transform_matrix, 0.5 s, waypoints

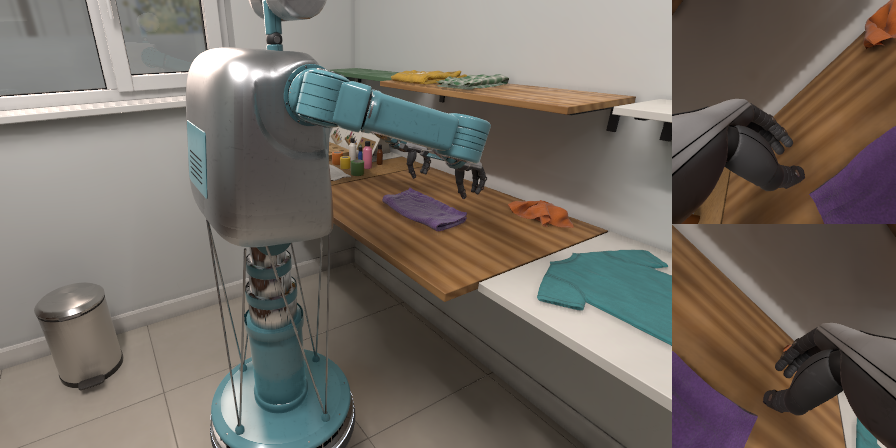R 624 -120 873, 18 0 -98, 98 1 18, 30, tips 15 24 125, 21 69 125, 4 69 125. L 621 116 873, 18 0 -98, -98 0 -18, 29, tips 15 -25 125, 21 -69 125, 4 -69 125. Base. Camera -333 -988 1328, 44 80 -41, 87 -49 -2
right matrix: -0.005 0.984 0.178 0.624 1.000 0.005 -0.001 -0.120 -0.002 0.178 -0.984 0.873; gripper: 0.030; thumb: 0.015 0.024 0.125; index: 0.021 0.069 0.125; middle: 0.004 0.069 0.125
left matrix: 0.004 -0.984 0.177 0.621 -1.000 -0.004 0.000 0.116 0.001 -0.177 -0.984 0.873; gripper: 0.029; thumb: 0.015 -0.025 0.125; index: 0.021 -0.069 0.125; middle: 0.004 -0.069 0.125
base: 0.000 0.000 0.000

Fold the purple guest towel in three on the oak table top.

right matrix: 0.000 0.992 0.127 0.595 1.000 0.000 -0.001 -0.118 -0.001 0.127 -0.992 0.824; thumb: 0.015 0.024 0.124; index: 0.021 0.070 0.125
left matrix: 0.003 -0.993 0.122 0.593 -1.000 -0.003 -0.001 0.114 0.001 -0.122 -0.993 0.824; gripper: 0.030; thumb: 0.015 -0.024 0.124; index: 0.021 -0.069 0.126
